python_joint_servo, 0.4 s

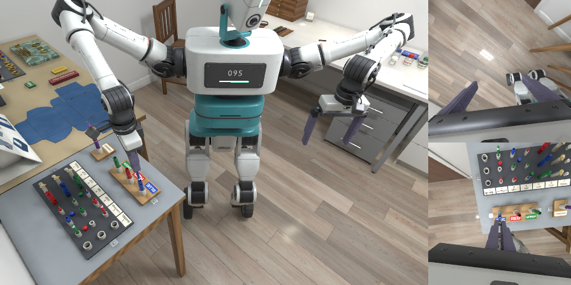R joints -19 132 13 121 -59 63 -85, 371 -326 171, 0 0 -100, -87 -50 -1, 7. L joints -17 120 34 126 121 -85 48, 327 295 242, 0 0 -100, 0 -100 0, 128. Torso joints 342. Base. Camera 919 -120 831, -70 6 -71, 4 100 4
right.servo_j([-0.336, 2.299, 0.233, 2.106, -1.028, 1.091, -1.482])
right.gripper.move(0.007)
left.servo_j([-0.295, 2.087, 0.602, 2.199, 2.117, -1.480, 0.836])
left.gripper.move(0.128)
torso.move(0.342)
base.move(0.000, 0.000, 0.000)

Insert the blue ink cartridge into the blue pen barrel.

right.servo_j([-0.436, 2.302, 0.211, 2.128, -1.112, 0.983, -1.435])
right.gripper.move(0.000)
